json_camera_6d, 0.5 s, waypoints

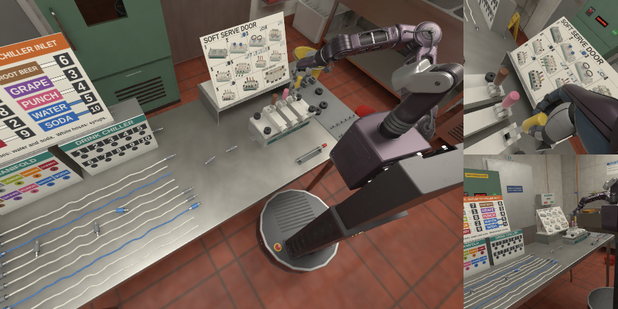R 287 -319 952, -4 52 85, -88 -43 22, 14, tips 12 26 105, 20 52 105, 5 53 106, -9 36 47, -18 35 43. Base. Camera 1703, 4 -52 -86
{"arm": {"position": [0.287, -0.319, 0.952], "rotation": [-0.482, 0.740, -0.469, -0.876, -0.430, 0.221], "gripper": 0.014, "thumb": [0.012, 0.026, 0.105], "index": [0.020, 0.052, 0.105], "middle": [0.005, 0.053, 0.106], "ring": [-0.009, 0.036, 0.047], "little": [-0.018, 0.035, 0.043]}, "base": [0.000, 0.000, 0.000]}

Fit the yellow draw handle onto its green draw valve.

{"arm": {"position": [0.288, -0.315, 0.956], "rotation": [-0.448, 0.763, -0.465, -0.894, -0.393, 0.216], "gripper": 0.000, "thumb": [0.013, 0.045, 0.099], "index": [0.018, 0.043, 0.102], "middle": [0.005, 0.042, 0.102], "ring": [-0.009, 0.035, 0.047], "little": [-0.018, 0.035, 0.043]}, "base": [0.000, 0.000, 0.000]}
